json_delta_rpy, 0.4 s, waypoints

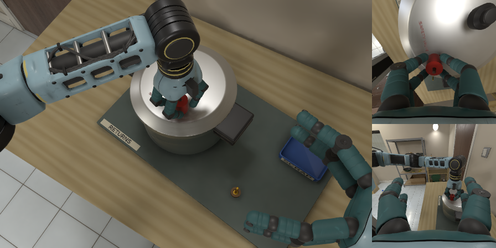R 476 -90 436, -1 100 -7, 100 1 -4, 112, tips 19 -66 131, 19 66 131, -19 66 131, -19 -66 131. L 588 131 210, -1 0 -100, 95 -30 -1, 20, tips 18 18 131, 19 -18 131, -19 -18 131, -19 18 131. Base. Camera 344 -61 807, 32 24 -92, 52 -86 -5

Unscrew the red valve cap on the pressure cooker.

{"right": {"position": {"x": 0.0, "y": 0.3, "z": 0.1}, "rotation": {"roll": 0.0, "pitch": -0.1, "yaw": 0.0}}, "left": {"position": {"x": 0.2, "y": 0.1, "z": 0.5}, "grip": 0.08, "thumb": {"thumb_x": 0.0, "thumb_y": -2.9, "thumb_z": -0.8}, "index": {"index_x": 0.0, "index_y": 8.9, "index_z": 0.1}, "middle": {"middle_x": 0.0, "middle_y": 8.1, "middle_z": 0.0}, "ring": {"ring_x": 0.0, "ring_y": -8.0, "ring_z": 0.0}}, "base": {"forward": 0.2, "left": 0.2, "turn_left": 0.0}}
